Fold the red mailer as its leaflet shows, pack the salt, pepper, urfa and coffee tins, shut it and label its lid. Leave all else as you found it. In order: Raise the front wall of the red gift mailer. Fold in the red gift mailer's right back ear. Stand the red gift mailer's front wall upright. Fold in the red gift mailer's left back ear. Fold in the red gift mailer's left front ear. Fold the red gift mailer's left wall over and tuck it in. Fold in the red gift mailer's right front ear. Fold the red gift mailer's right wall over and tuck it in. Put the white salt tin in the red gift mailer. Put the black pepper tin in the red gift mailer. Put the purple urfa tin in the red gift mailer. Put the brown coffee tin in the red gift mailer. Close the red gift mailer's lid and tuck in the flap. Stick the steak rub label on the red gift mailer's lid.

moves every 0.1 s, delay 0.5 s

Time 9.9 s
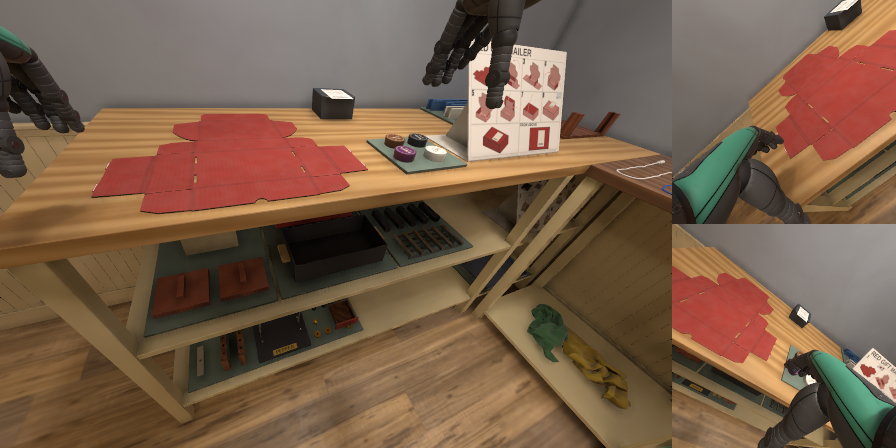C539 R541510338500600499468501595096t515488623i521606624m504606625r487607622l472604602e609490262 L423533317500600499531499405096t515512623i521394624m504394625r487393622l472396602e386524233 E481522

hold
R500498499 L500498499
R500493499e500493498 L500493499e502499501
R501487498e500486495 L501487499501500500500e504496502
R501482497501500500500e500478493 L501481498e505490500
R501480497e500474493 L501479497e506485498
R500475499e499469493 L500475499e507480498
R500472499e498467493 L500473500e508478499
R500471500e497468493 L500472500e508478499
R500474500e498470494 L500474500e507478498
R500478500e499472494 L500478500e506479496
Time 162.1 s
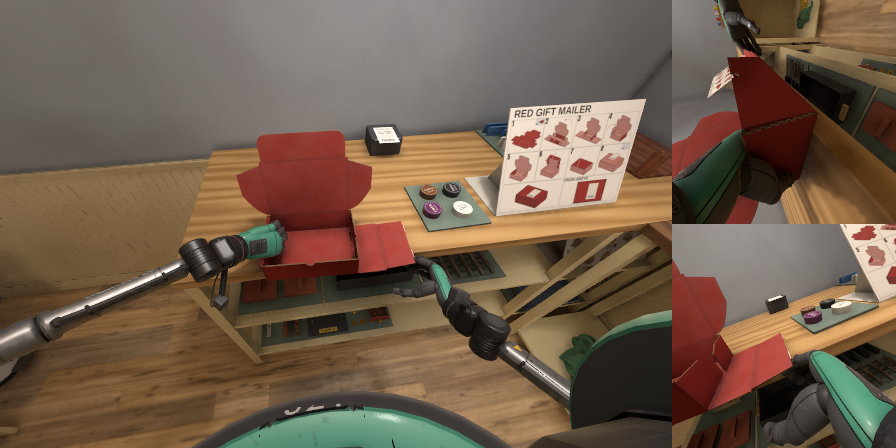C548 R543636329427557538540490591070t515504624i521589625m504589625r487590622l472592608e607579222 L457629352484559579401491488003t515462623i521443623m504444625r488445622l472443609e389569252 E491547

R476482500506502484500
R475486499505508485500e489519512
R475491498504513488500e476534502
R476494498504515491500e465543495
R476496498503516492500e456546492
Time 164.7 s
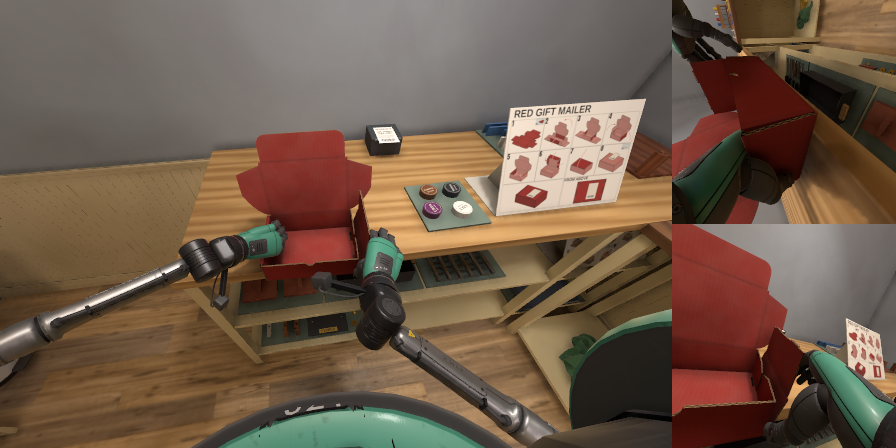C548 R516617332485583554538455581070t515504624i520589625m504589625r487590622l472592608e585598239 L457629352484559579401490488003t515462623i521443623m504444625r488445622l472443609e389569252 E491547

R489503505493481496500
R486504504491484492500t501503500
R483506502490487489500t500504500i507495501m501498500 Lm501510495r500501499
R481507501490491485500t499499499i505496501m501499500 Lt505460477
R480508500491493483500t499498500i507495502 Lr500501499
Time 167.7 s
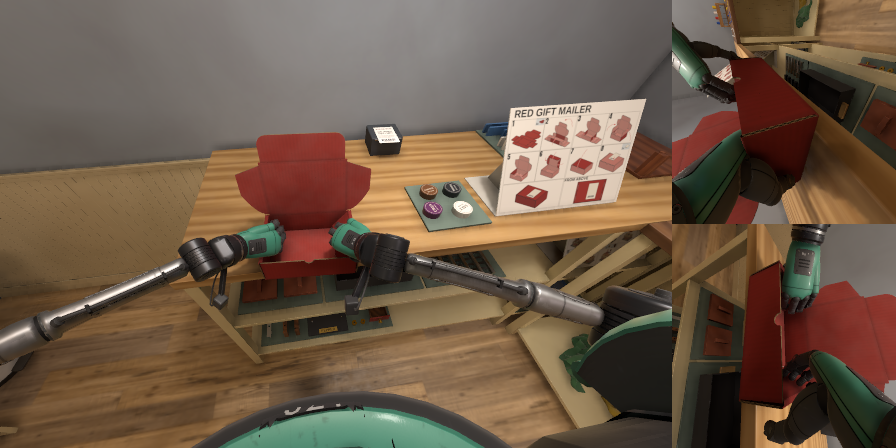C548 R512623339526585546416497553066t515507624i521587625m504589625r487586622l473583611e599577277 L456629352484559579401490487003t515464624i521446622m504446624r488447620l472443609e389569252 E491547

R503506518504481493500t500504499i500494500m500496500l500496500
R501506518504482492500t500503500i500494500m500496500
R498506517505483490500t500503500i499494500m500497500r500499500l500497500
R497506513504486488500t500503500i500494500m500497500l500497500
R497505507503490488500t500503500i500494500m500497500l500497500
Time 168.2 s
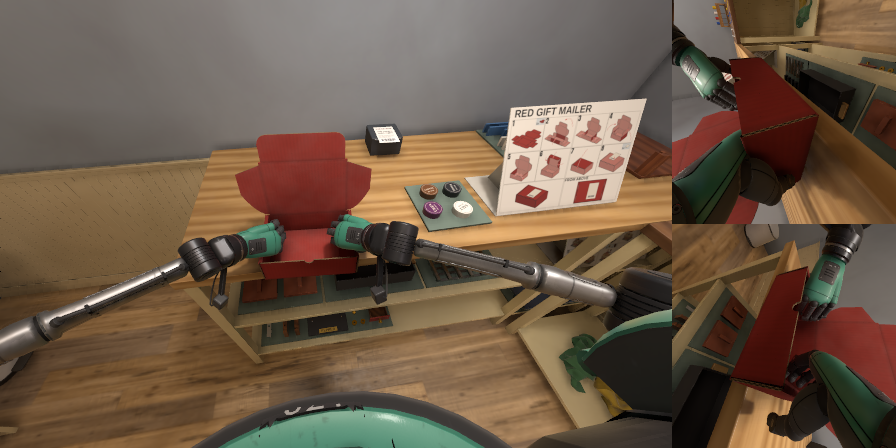C548 R512625348518578561403504524053t515516624i521583625m504585625r487584622l472582609e602571280 L456629352484559579401490487003t515464624i521446622m504446624r488447620l472443609e389569252 E491547

R497504503502495489500t500503500i500495500m500497500r500499500l500497500
R497504501501498492500t500503500i500495500m500497500l500497500
R499503501500500495500t500503499i500495499m500497500l500497500
Rt500503499i500495499r500499500
R501502501t500502500
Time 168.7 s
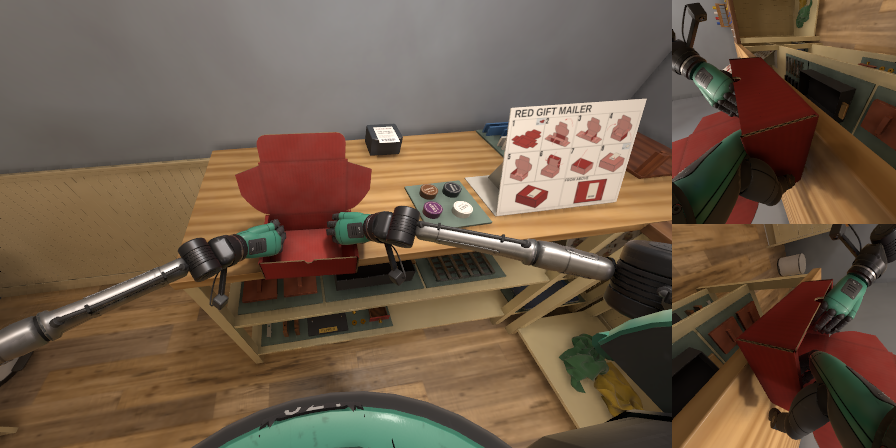C548 R511627356508570571402517494042t515522624i521578625m504580625r487583622l473577609e601565287 L456629352484559579401490487003t515464624i521446622m504446625r488447620l472443609e389569252 E491547

Rr500499500l500499500
Rt500501500i500495500m500499500r500499500l500499500
Rt500501500m500498500l500498500
Rt500501500r500499500
hold
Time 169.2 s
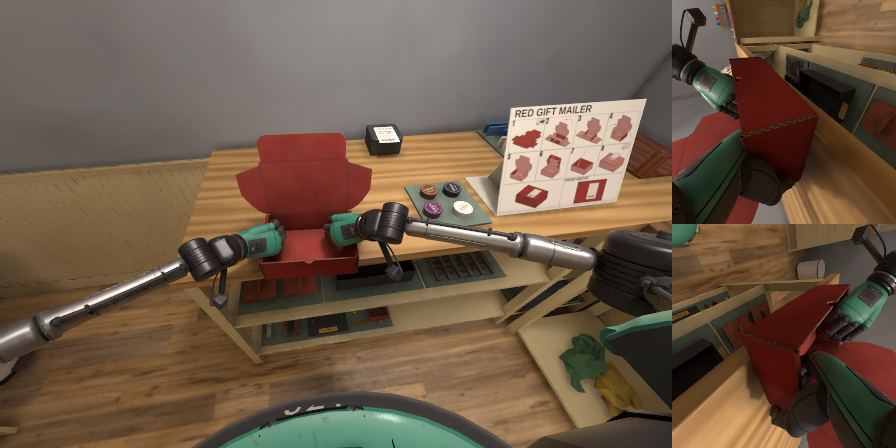C548 R509627356513568572405529490033t516526623i521574625m504575625r487582622l472573609e598565290 L456629352484559579401490487003t515464624i521446622m504446625r488447621l472443609e389569252 E491547

Rr500499500
hold
Rr500499500
hold
Rr500499500
hold
Rr500499500
hold
Rr500499500
Rr500499500
hold
Rr500499500
hold
Rr500499500
Rr500499500
hold
Rr500499500
Rr500499500
Rr500499500
Rr500499500
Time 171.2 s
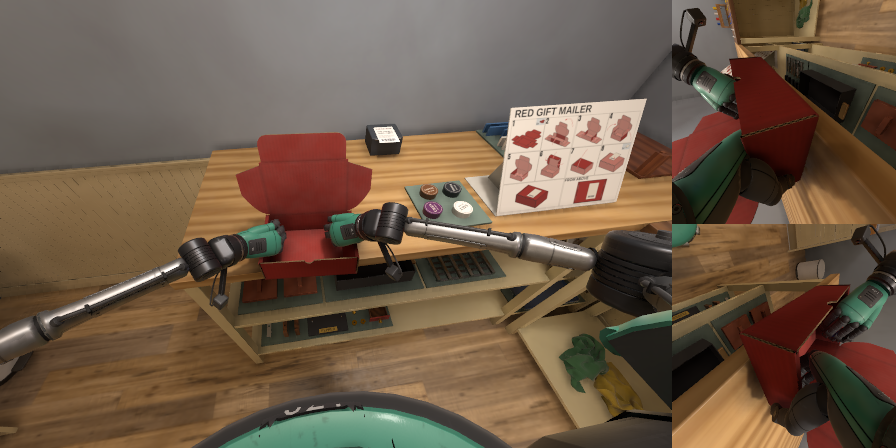C548 R509627356513568572405529490030t516528623i520573625m504573625r488577622l472570609e598565290 L456629352484559579401490487003t515464624i521446622m504446625r488447621l472443609e389569252 E491547

Rr500499500
Rr500499500
Rr500499500
Rr500499500
Rr500499500
Rr500499500
Rr500499500
Rr500499500
Rr500499500
Rr500499500
Rr500499500
Rr500499500
Rr500499500
Rr500499500
Rr500499500
Rr500499500
Rr500499500
Rr500499500
Rr500499500
Rr500499500
hold
Rr500499500
hold
Rr500499500
hold
Rr500499500
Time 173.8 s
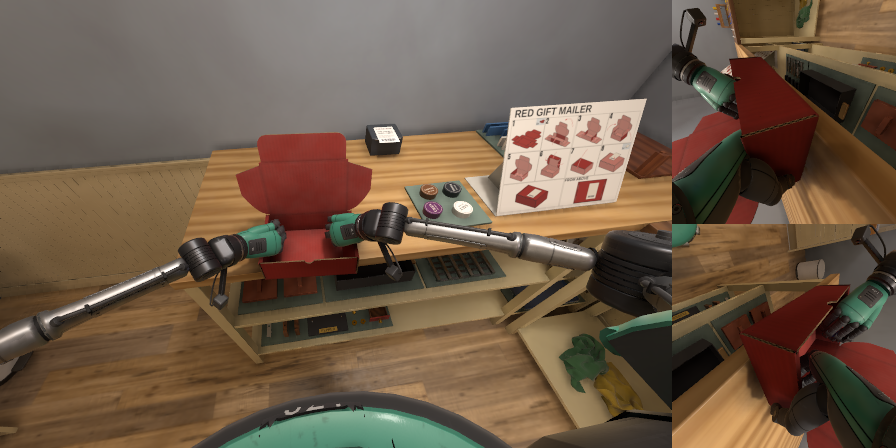C548 R509627356513568572405529490030t516528623i520573625m504573625r488569622l472570609e598565290 L456629352484559579401490487003t515464624i521446622m504446625r488447621l472443609e389569252 E491547

hold
Rr500499500
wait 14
R503502502499500503500
R505502502499500507500
R506501502499500510500t500502499i500494499m500498500r500499500l500498500
R506501502499500510500t500502500
R505501502499501510500t500503500
R505501503499501510500t500503500i500492499m500499500r500499500
R504501503499500510500t500505499i500491499m500498500l500499500
R504500503499500509500t500505499i500490499m500497500r500499500l500498500
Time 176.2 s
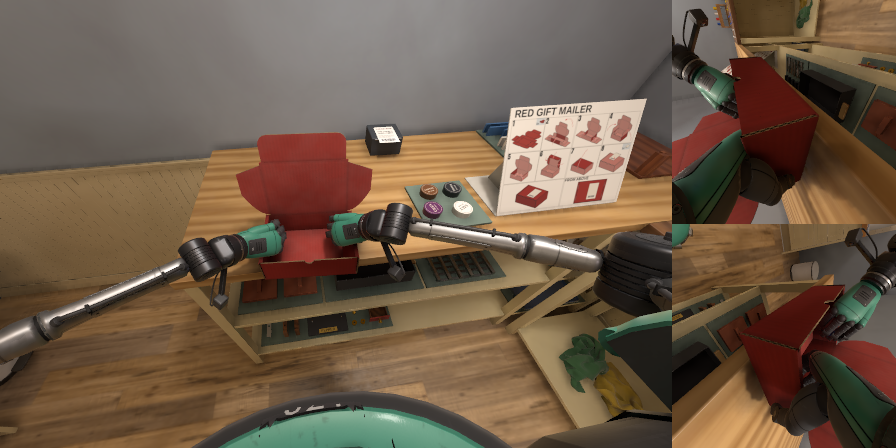C548 R510627356509569572403523490030t516528623i520573625m504573625r488568622l472570609e599565289 L456629352484559579401490487003t515464624i521446622m504446625r488447621l472443609e389569252 E491547

R505501502499500508500t500506498i500489498r500498500
R504501502500500508500t500506498i500487497m500497499l500498500
Rt500507498i499486497m500497499r500498499l500498500
R503500502t501507498m500496499r500498499
Rt501508498i499486497
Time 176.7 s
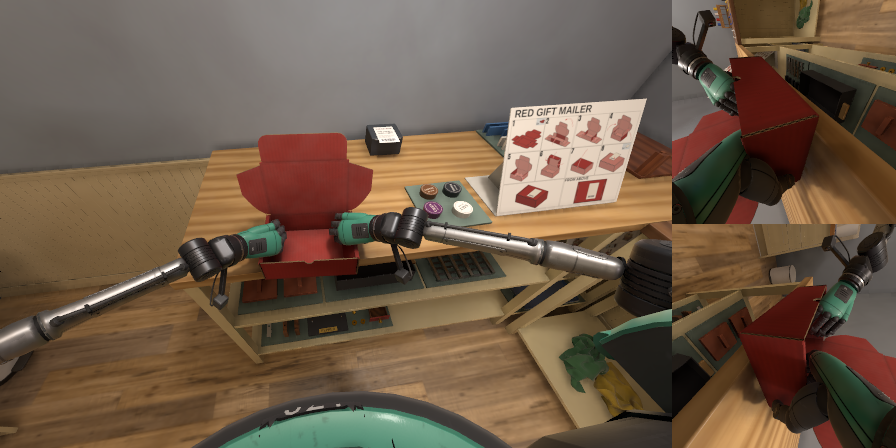C548 R510628356496571570401505490023t516533623i521572626m505570625r488566622l472568609e603564285 L456629352485559579401491488003t515464624i521445622m504446625r488446621l472443609e389569252 E491547

Rt501510497i499485497m500496499
Rt501511497i500484497m500495499l500499500
R503500502499501503500t502512496i500483496
R503500502499501506500t502513495i499482495m500494498
R504501502499500507500t502514495
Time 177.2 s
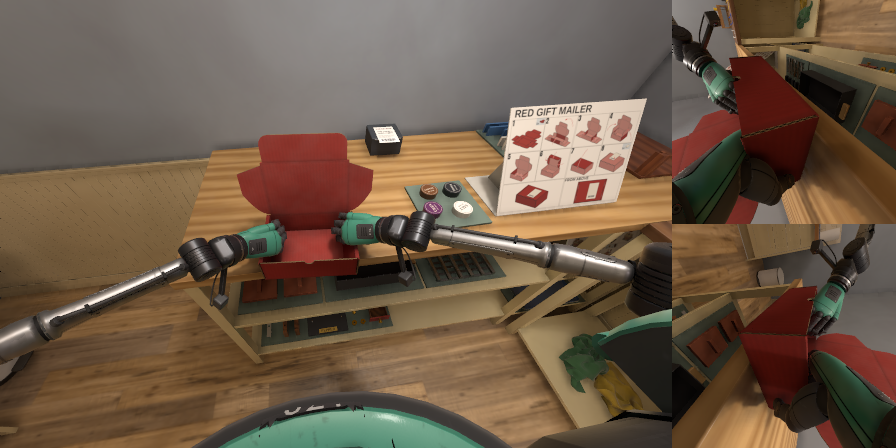C548 R511628356490571570401497489019t516535622i521571626m504568625r488564621l472565609e605564284 L456629352485559579401491488003t515464623i521445623m504446625r488446621l472443609e389569252 E491547

R504501503500500507500t502516494i499481495m500493498r500498500l500499500
Rt502517494
Ri499481495r500497499
Rt503519492i498481494m500492497r500496499l500499500
hold
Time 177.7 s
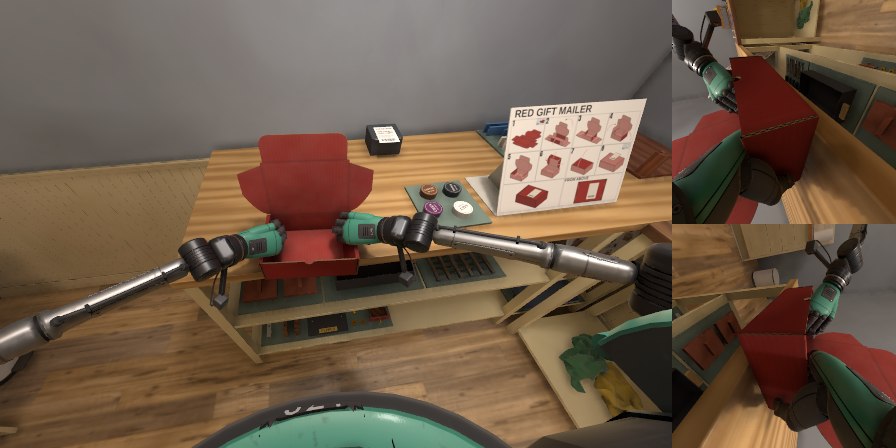C548 R511628356487571569401491490018t516536622i521570626m504567625r488564621l472564609e605563283 L457629352485559579401491488003t515464623i521445623m504446625r488446621l472443609e389569252 E491547

Rt503521491i499481494m500492497r500496499l500499500
hold
Rt504522491i499481494m500492498r501495499l500499500
Rt504523490i499481494m500492498
Rt504524489l501498500
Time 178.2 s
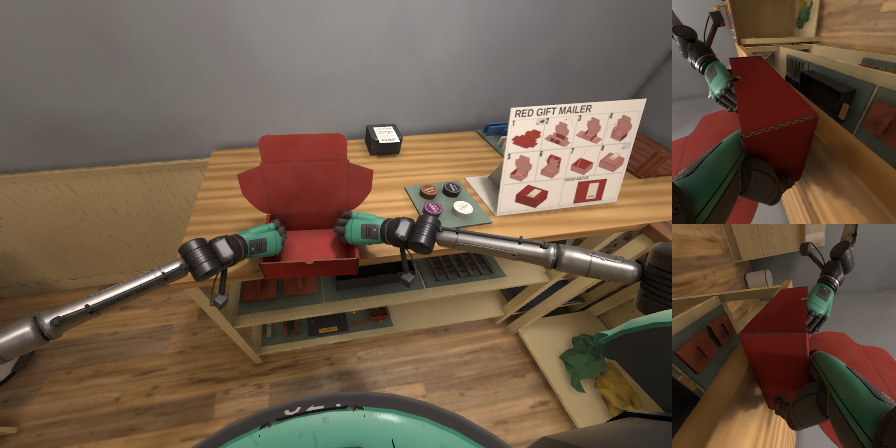C548 R511628356483570570401487490014t515538622i521567626m504566625r488564621l472563609e606563283 L456629352485559579401491488003t515464623i521445623m504446625r488446621l472443609e389569252 E491547

Rt504526488i499481493m500491497r500495498
Rt504527487i499481493
Rt505528486i499481493l500497499
Rt505528485m501492497
Rt505529485i499484494r500495499l500496499
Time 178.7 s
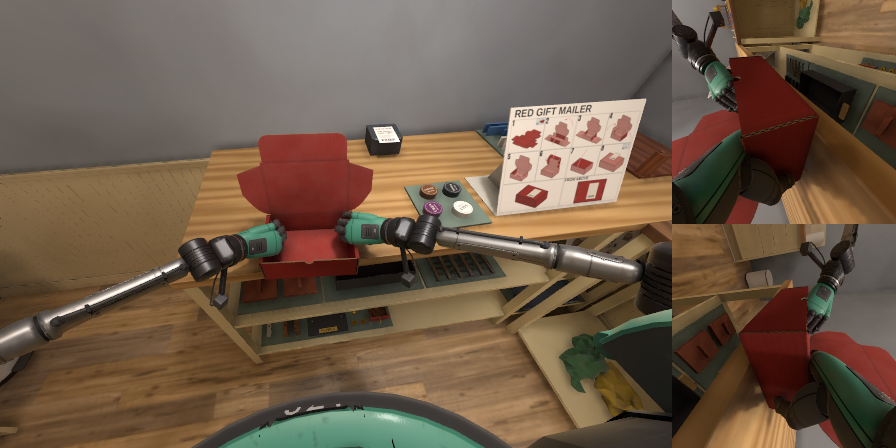C548 R511628356484570570401487490009t516539622i521563625m504563625r488563621l472563609e606562283 L456629352484559579401490488003t515464623i521445623m504446625r488446621l472443609e389569252 E491547

R500500501499500503500t505530484
R500500501499500506500t505531483i499483493
R501501501499500508500t505532482m500492497r501494498
R501501501499501508500
R501501502499501507500
hold
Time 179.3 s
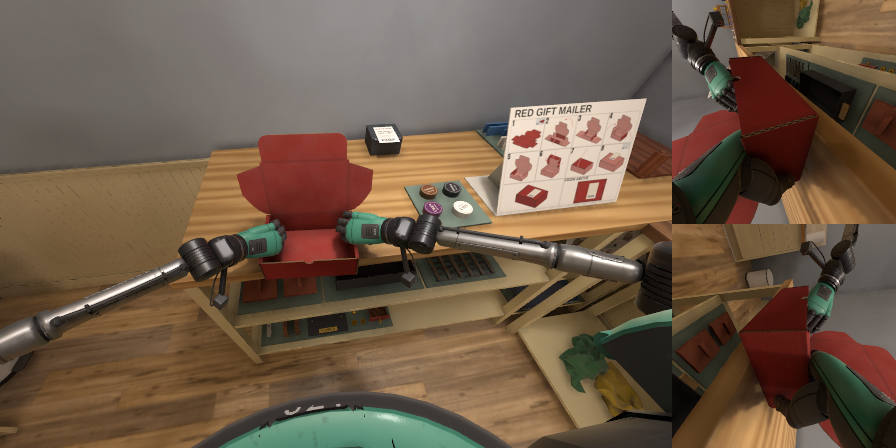C548 R512628357484570570401487490004t516541622i521558625m505560624r488562621l472563609e606562283 L456629352484559579401490488003t515464623i521445623m504446625r488446621l472443609e389569252 E491547

hold
hold
R499500502501500495500t507530484i498486494m500493497l499495499 Lt506463480i499510495m501510495r500503499
R498500501502500488500t506523489i499490496m500495498r500494498 Lt504470486i500506497m500508496r500502499
R496501501503501485500t505517493i499493498m500497499r500495498l500494499 Lt503476490i500503499m500506497r500501500
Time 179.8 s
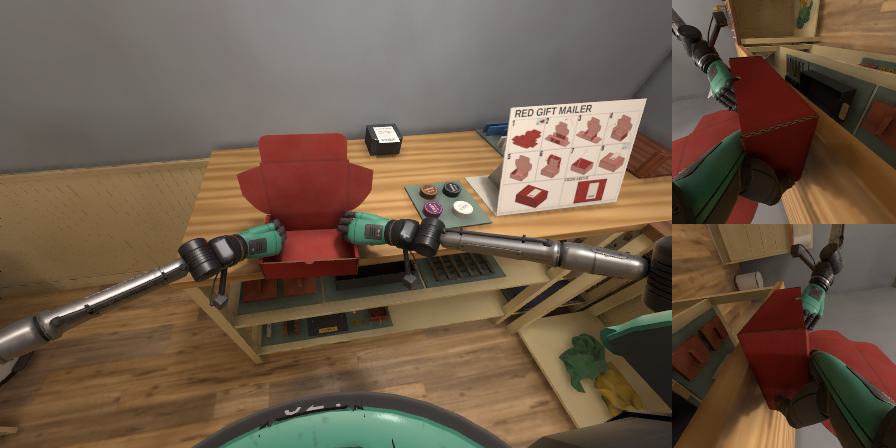C548 R512628356477569569403478490004t515540622i521557625m505560625r488563621l473566610e607560284 L456629352485559579401490488003t515464623i521445623m504446625r488446621l472443609e389569252 E491547

R496502502505502485500t504514495i500494498r500496499 Lt503479492i500502500m500505498
R497503502508501488500t503511496i500495498m500498499r500498499 Lt503482494i500501500r500501500
R498504503510501492500t502509496m500499499l500500501 Lt502484495i501500500m500504499
R499506503511500495500t502508497i500495498r500499500 Lt502485495i500499500
R499509503510500497500t501507498i499496499r500500501 Lt502486495
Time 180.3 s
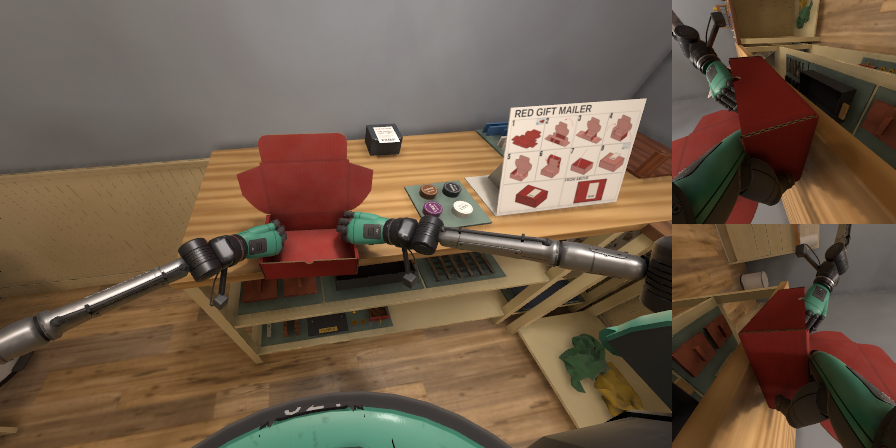C548 R511628356482570569402486489004t516540622i520558625m504560625r488562621l472564609e606561284 L456629352484559579401490488004t514464624i520445622m504445625r488446621l472443609e389569252 E491547

R500513503t499507498r500502501l500498500 Lt502487496r500501500
R500516503504500499500t497507497i500494498r500501501 Li500499500
R500517503t498508497 Lt502488496m501503498
R501517503l500498499
R502517504505499499500t499509498r500499500 Lm501503499
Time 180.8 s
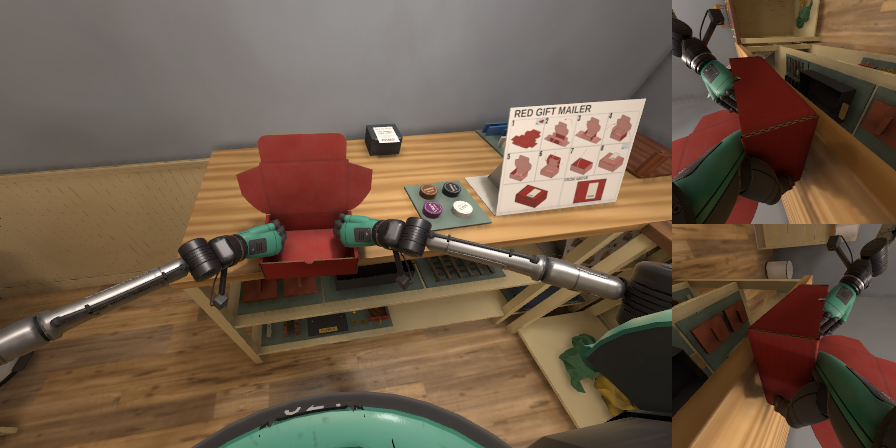C548 R511627357495562578401505490006t518539622i521559625m504560624r488559620l472561610e604570280 L456629352484559579401490487005t514465624i521443623m504445625r487446621l472443609e389569252 E491547

Ri499497499l500499500
Rr500499500
Rt500509497r500499500
R502514504505499500500t501512496i500496499r500498499 Lt502485495i500501500m500504498
R501508504503499500500t502521491i500491497m500497499r500497499 L499506502t503476490i500506498m500506497r501503499
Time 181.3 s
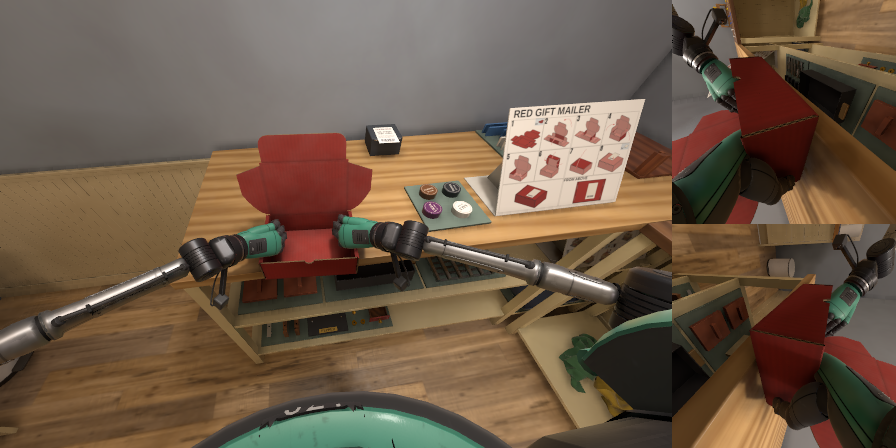C548 R510628358496561579401506491007t516536623i521557624m504559624r488560622l472558609e603571280 L456629353484559579401490487006t514465624i520442623m504445625r487445621l472443609e389569253 E491547

R499501503501500500500t503527487i500488495m500496498r500497499 L499503502502501500500t504470487i500509497m500508497
R499500503i500487495m500496499 Lm500508496r500504499
R498499502t503526488i499486494m500496499l500499500 L499502501m500509496l500501500
R498497501r501498500 L500500501t504470486
R498494501i499485494 L500497501r501503499
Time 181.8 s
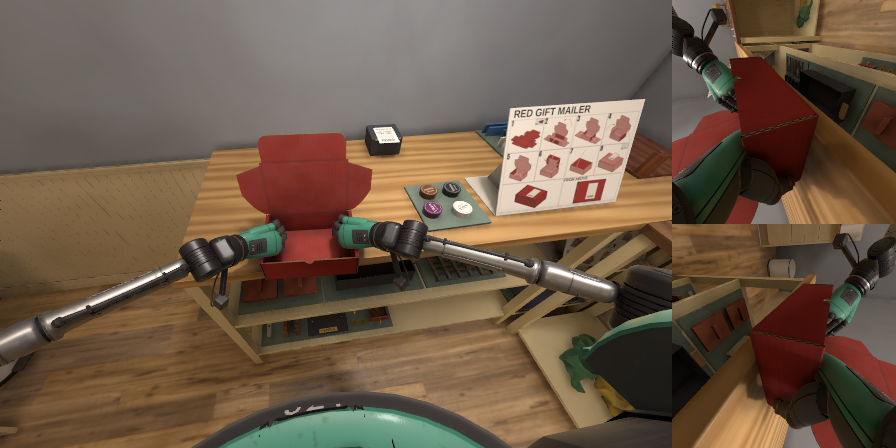C548 R510628358497562578401506491007t515536624i520557624m504559624r488559621l473557609e603571281 L456629353484559579401490487006t514465624i520442623m504445625r487446621l472443609e389569253 E491547

R499491501t502519492i500489496m500498499 L500493501r501502499
R499490500t502520492r500498499 L501490501
R500489500t502523490i499487495m500497499r500497499 L501488500t503471487r500503498
R500490499t503526488i499486494m500496498 L501489499501500499500
R500493499 L501492499
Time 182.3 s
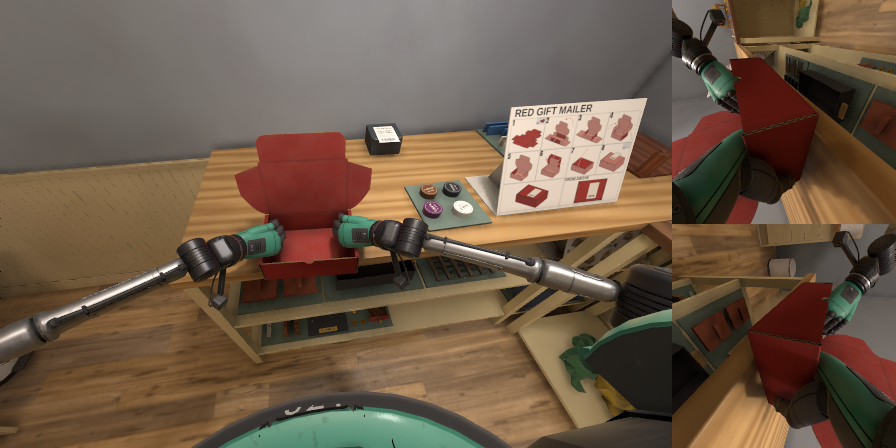C548 R510627357497562578401507491004t516538623i520557624m504557623r488557621l473557609e603571280 L456628352484559579401490487004t515464624i521444623m503445625r487446622l472444609e389569251 E491547

Rt503527488i500484494m500495498l500498500
hold
hold
B501499500
B504492500
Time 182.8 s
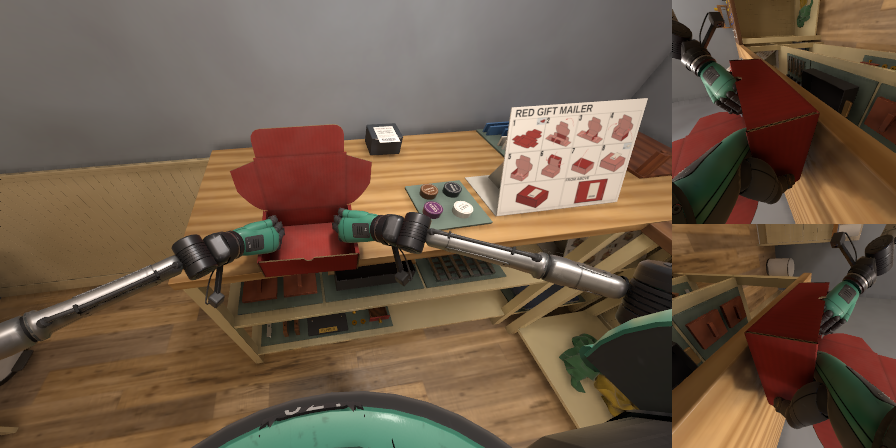C548 R510623357497561579401507491004t515538623i520557625m504557623r488556621l473557609e604569280 L456624351484557580401490488004t515463624i521444623m503445625r487446621l472444609e388567250 E491547

B510478500
B517463501
R505502503499500501500t502524489i499486494m500496499l500501500 B522453501
R506503504t501519493i499489496m500498500r500498499 B524449501
Rt502520492i499488495m501497499 B523451501
Rt502523490i499487494l500499500 B519460501
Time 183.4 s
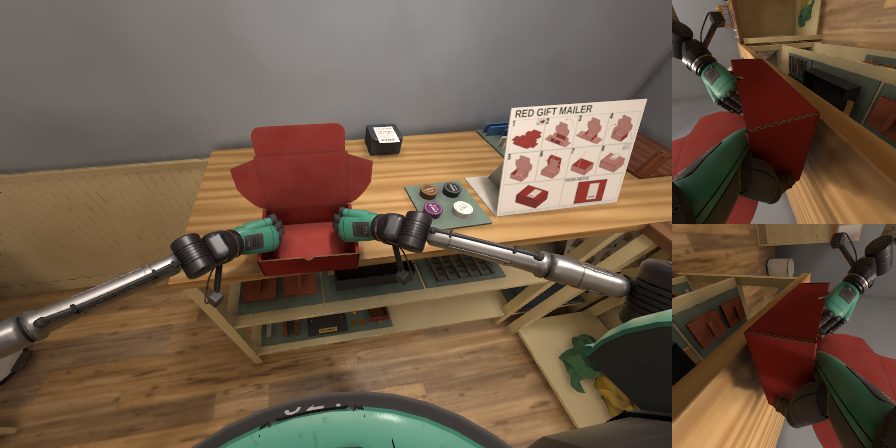C548 R510622358497561579401507491004t515538623i521557625m504557623r488556621l473555609e605568280 L456623352484557581401491487004t515463624i521444623m503445625r487446621l472444609e388567251 E491547

Rt503527488i499485494m500496498 B513474501
Rt503528487i499485493 B505489500
hold
Rm500495498
hold
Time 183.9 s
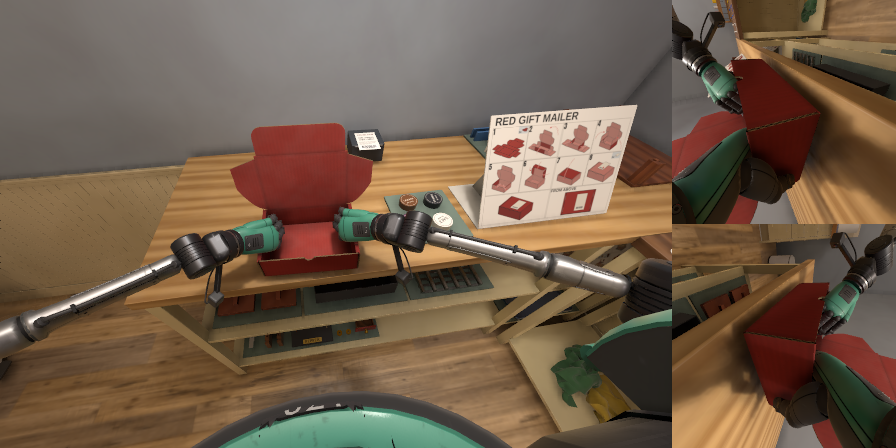C549 R510622357496562579401506491005t515537624i521557625m504557624r488556621l473556609e603568279 L455624351484557580401490488004t515463624i521444623m503445625r487446621l472444609e386567249 E491547

Lt502471487i499508497m501510495r501502499
hold
hold
hold
hold
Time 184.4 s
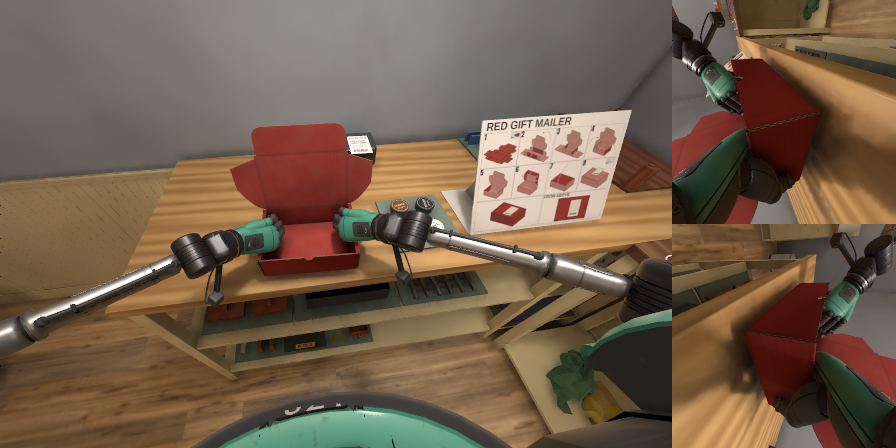C548 R510622358496561579401506491004t516538624i522556625m504557624r488556621l473555609e605568280 L456623352484557580401491487004t515463624i521444623m503445625r487446621l472444609e388567251 E491547

R495502504500499500500 L495503502500499500500
R492506510500497500500 L493506505500497500500
R490508514500496500500t501524489i498486494m501496498 L491508507500496500500
R490508512500496500500t500519493i498489496m501498499r500499500 L491508506500496500500
R493507507 L494507503
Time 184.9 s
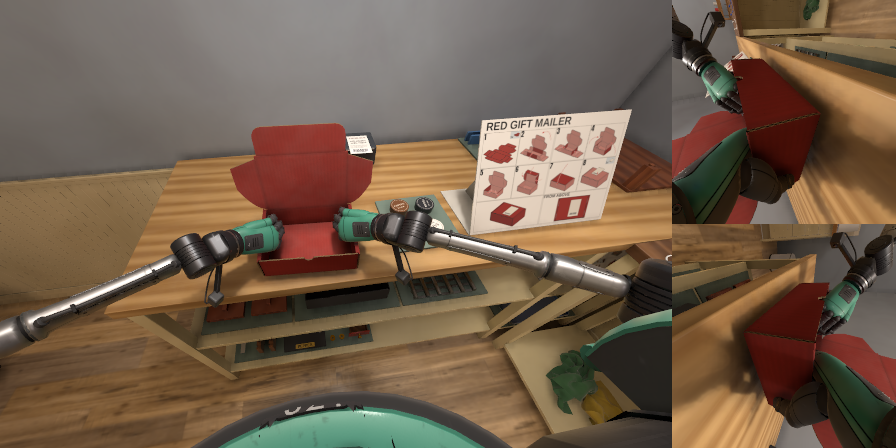C549 R510622357496561579401506491004t516538624i522556625m504557624r488556621l473555609e604568280 L456624351484557580401491488004t514463624i520444623m503445625r488446621l472444609e387567250 E491547

R497507502 L498506500
R500507499r500498499 L500506499
R500507499t501521491i499487495 L501508499
Rt502523490i499486494m500496498r500497499
Rt502526488i499484494m500495498 L500506499
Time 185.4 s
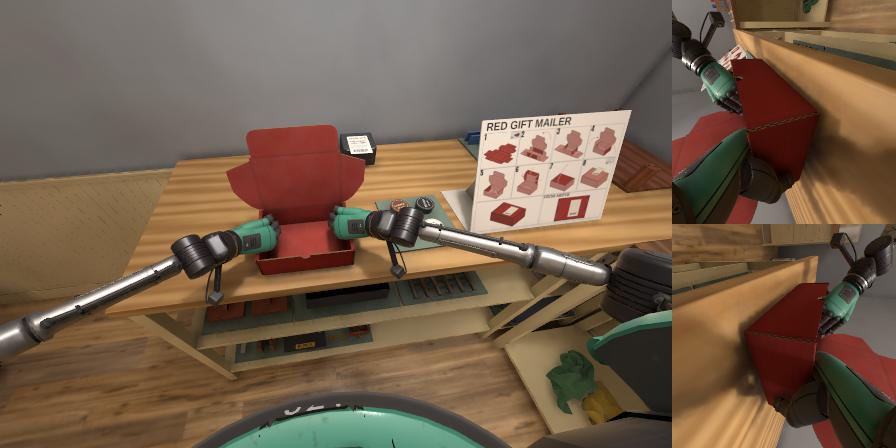C549 R506625362493561579401506486004t516538624i522557625m505557624r488556621l473555609e600568284 L452626353481558579402490483004t514463624i520444623m503445625r488446621l472444609e388569250 E491547

Rt502528487i499484493
hold
R500500500500500500500r501497499 L500500500500500500500
hold
Lm502511495r500502500
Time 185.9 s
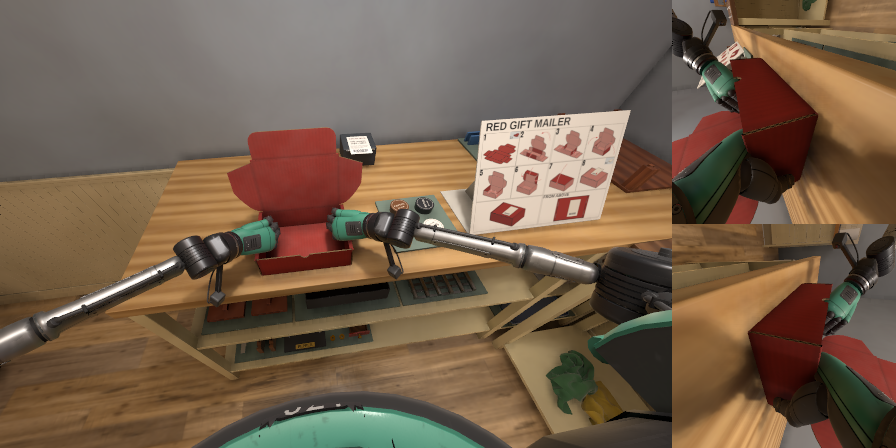C548 R506628363492562578401506486005t515538624i521557625m505557624r487556621l473555609e599569286 L452629354480559578402490482004t514463624i520444623m503445625r488445621l472444609e389569251 E491547

hold
hold
R500500500500500500500 L500500500500500500500
hold
hold
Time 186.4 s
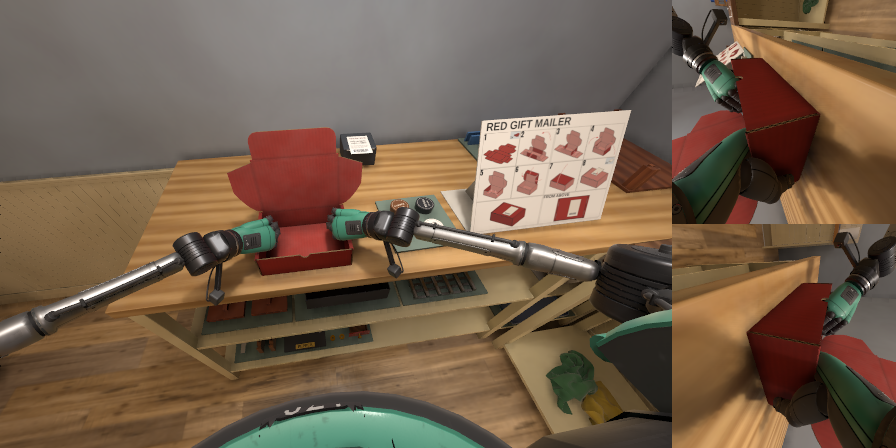C548 R506628363493563577401506486004t515538624i521557625m505557624r488556621l473555609e599568286 L452629354480561577402490482004t514463624i520444623m503445625r488445621l472444609e389568252 E491547

hold
Rt501521491i499488495m500496498r500498499 Lt501478491i500506497m500508496
Rt500507498i500496499m500499500r500499500 Lt500492498i500502499m500503499r500501500
Rt500499500i500501500m500501500r500501500l500501500 Lt500501500i500499500m500499500r500499500l500499500
Rt500499500i500501500m500501500r500501500l500502500 Lt500501500i500499500m500499500r500498500l500498500
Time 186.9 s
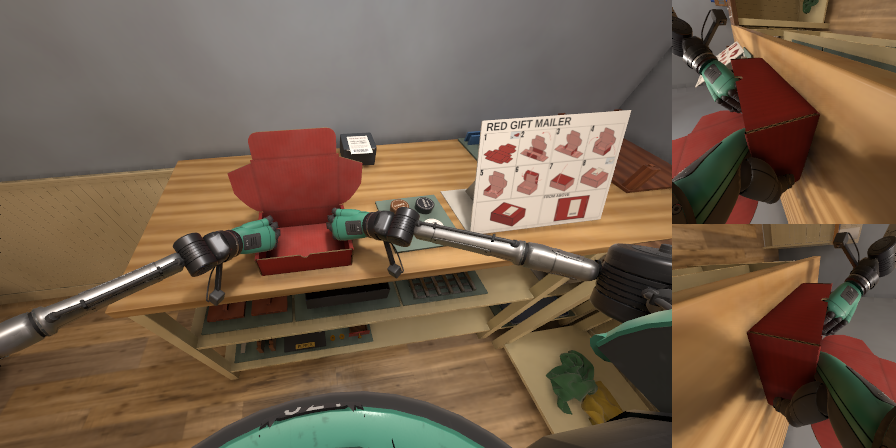C548 R506628363493563577401506486004t515538624i521557625m505557624r488556621l473555609e599568286 L452629354480561577402490482004t514463624i520444623m505445625r488445622l472444609e389568252 E491547

Rt500499500i500502500m500502500r500502500l500503500 Lt500501499i500498500m500498499r500498500l500497500
Rt500498500i500502500m500503500r500503500l500503500 Lt500501499i500498500m500498499r500497500l500497500
Rt500494500i500506500m500506500r500507500l500507500 Lt500506500i500494501m500492500r500493500l500493500
Rt500488500i500510500m500512501r500510500l500511500 Lt500512500i500486502m500488501r500491499l500490500
Rt500488500i500511500m500511501r500511500l499514500 Lt500512501i500486502m499488501r500487500l500490500
Rr500509500l500509500 Lt500507500i501491501r500490500l500490500
Rl500506500 Li501498500
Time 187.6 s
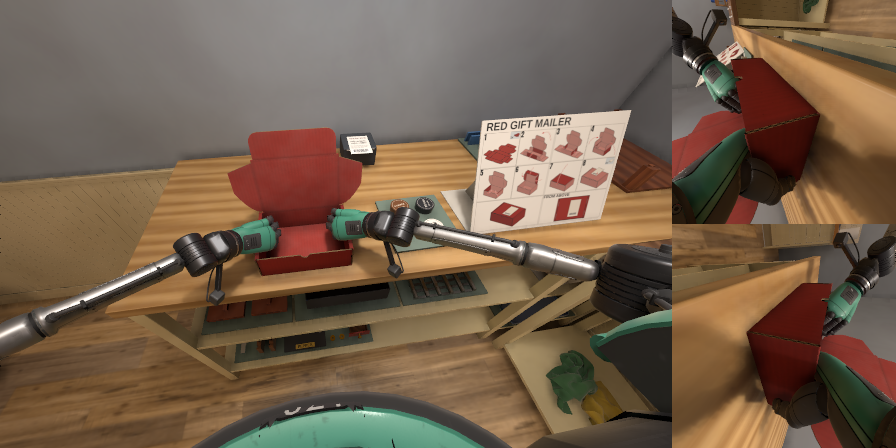C548 R506628363493563577401506486009t516535624i521559625m505559624r488558621l473558609e599568286 L452629354480561577402490482009t515466624i520441623m505442625r488443622l472441609e389568252 E491547

Li501501500
R500498500 L500498500501500500500
R500488499502500500500 L500490498504501500500i500501500
R501477497 L500479496505501500500
R503469495 L499469494
